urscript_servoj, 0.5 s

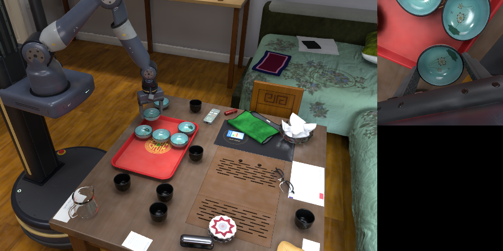R joints -28 60 94 0 26 70, 431 195 70, -1 -1 -100, -67 -75 1, 81. Torso joints 460. Base. Camera 1055 -883 930, -30 74 -60, 92 38 1
servoj([-0.4838, 1.0425, 1.6448, -0.0046, 0.4611, 1.2158])
rq_move(67)
set_torso([0.460])
set_base([0.000, 0.000, 0.0000])

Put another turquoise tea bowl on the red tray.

servoj([-0.4831, 1.1278, 1.6100, -0.0051, 0.4107, 1.2157])
rq_move(80)
set_base([0.000, 0.000, 0.0001])
